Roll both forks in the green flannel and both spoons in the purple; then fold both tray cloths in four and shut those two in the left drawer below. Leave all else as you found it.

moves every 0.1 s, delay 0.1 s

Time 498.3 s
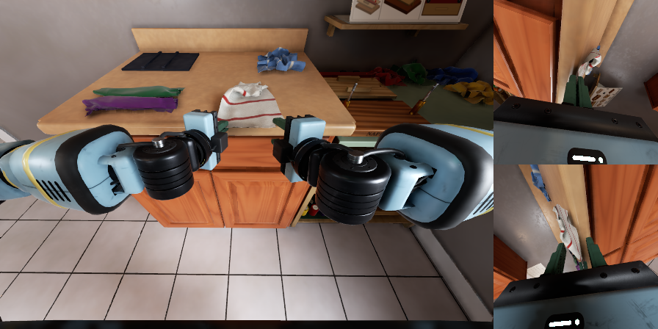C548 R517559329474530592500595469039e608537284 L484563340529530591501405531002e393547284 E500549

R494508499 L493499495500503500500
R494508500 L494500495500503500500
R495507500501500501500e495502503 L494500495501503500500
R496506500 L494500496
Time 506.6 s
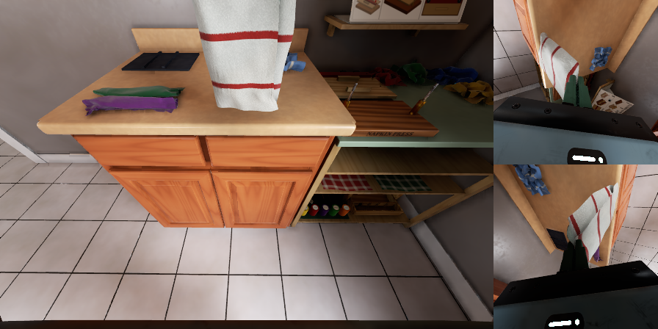C548 R510489340474578557501559419002e579492280 L480490343529578555505441581002e415495281 E500549

hold
hold
hold
R500503496499499500500 L500503495499500500500
R500506491498499500500 L499506490498500500500
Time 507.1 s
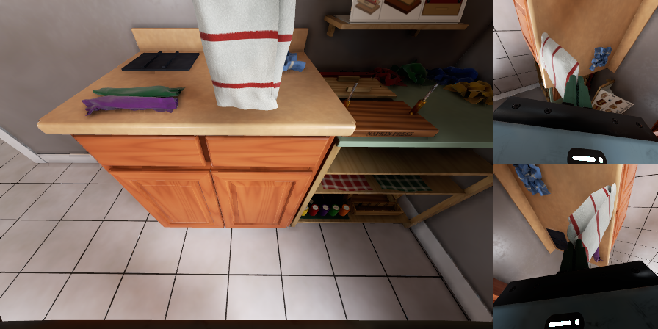C548 R510489340474578557501559419002e580492280 L480490342529578555505441581002e414495281 E500549

R500510486497500500500 L499510486497500501500
R500513483496500500500 L499514484496499501500
R501517484495500500500e510504500 L500518484495499500500e490504499
R500520486495500500500 L500520486495500500500
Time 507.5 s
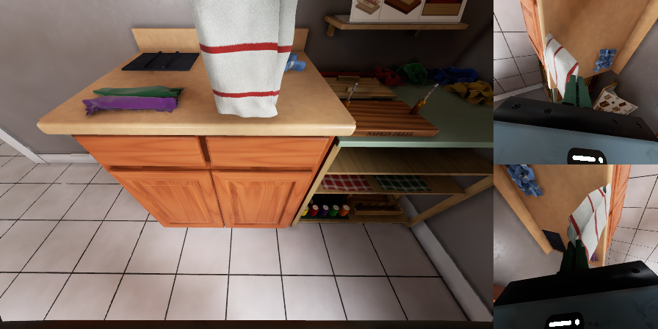C548 R510494333473581553501555417002e584494281 L480495336528581552504445583002e410497281 E500549

R500524490 L499524490
R500528494498499500500 L499528495498500500500
R500530497 L500530498498500500500
R500530498498500500500 L500531499
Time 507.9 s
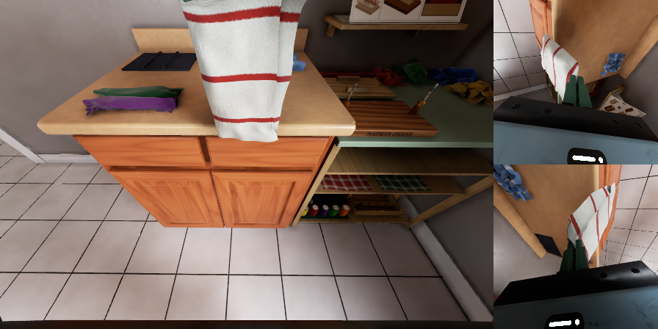C548 R510505330473583550502552415002e588500283 L480506332529583549504448585002e406503282 E500549

R500530499e510513503 L500531499499500500500
R500530501499500500500e508512503 L499530500498500500500
R500528503498500500500 L500527503
R500525505497500500500 L500524506498500500500e496509502
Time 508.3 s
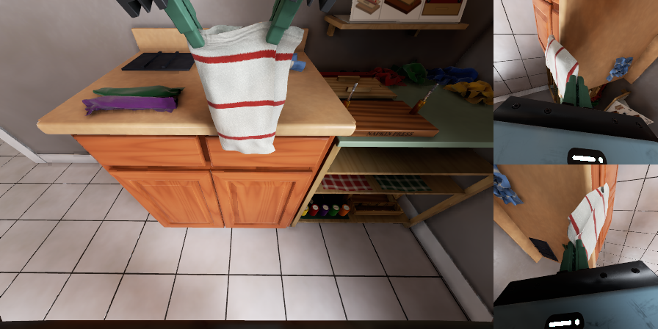C548 R510517330473583548502550414002e592506284 L480519332529584547505450586002e402510284 E500549

R500521509497500500500 L500521510497500500500
R500518512496500500500 L499518512496500501500
R500516515495500500500 L500516515495500501500
R500514517496500500500 L500514516495500500500
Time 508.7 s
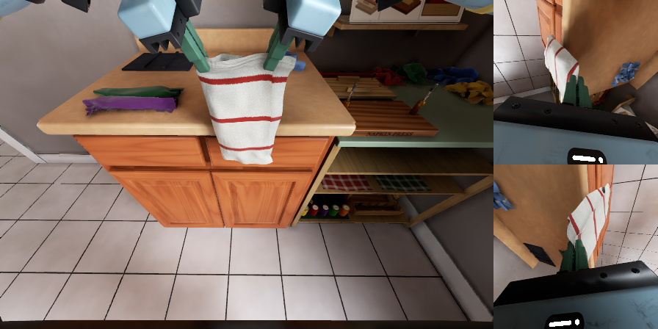C548 R510527334473586543502545411002e591510287 L480528337528586543505454589002e403514285 E500549

R500513517496500500500 L501512517496500500500
R500511516496500500500 L501510517497500500500
R500508516 L500508517497500500500
R500506517498500500500 L500506517498500500500
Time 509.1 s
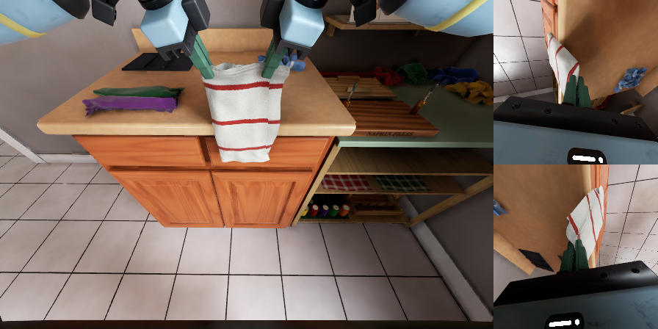C548 R510532341473589538502540408002e588514289 L480534344528588537505460591002e407516288 E500549

R500504518 L500504517499500500500
R500504517499500500500 L500503517499500500500
R500503517499500500500 L501503517498500500500
R500503517498500500500 L501503517498500500500
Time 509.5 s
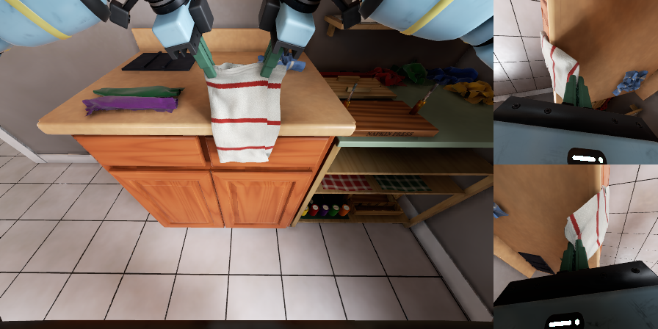C548 R510534349473589536502538408002e584515291 L480535352528589535505462592002e411517290 E500549

R500503517e489497502 L501503517498500500500
R500503517499500500500 L500502517
R500502517499500500500 L501502517499500500500
R500502517498500500500 L500502517499500500500e514495503
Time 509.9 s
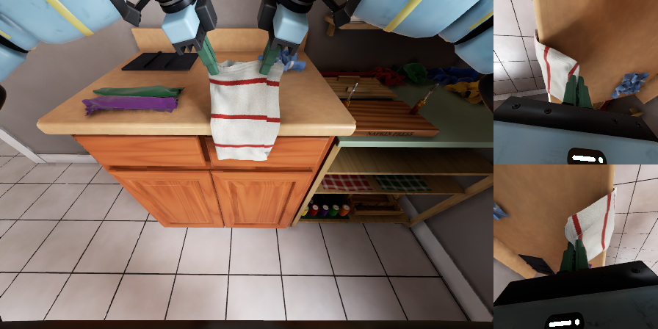C548 R510535356473590534502536407002e578514292 L480537359528590533505464593002e417517292 E500549

R500502517 L501502517
R500501517 L500500517500500500500
R501501517 L501500516
R501500516501500500500 L501499516
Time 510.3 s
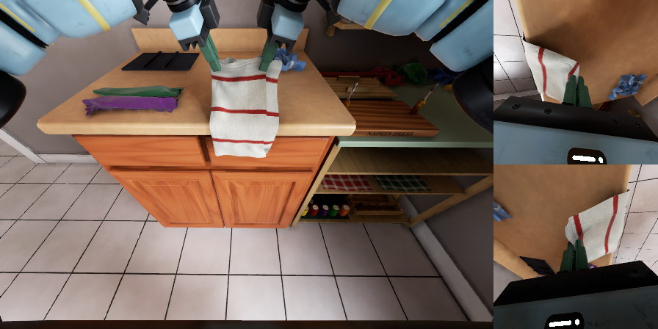C548 R510536364473591532502534406002e572515293 L480537366528591531505466594002e424516293 E500549

R500499516 L501498516501500500500
R500498516502501500500 L500498516
R500499516 L500499516502500500500
R500499515 L501499516
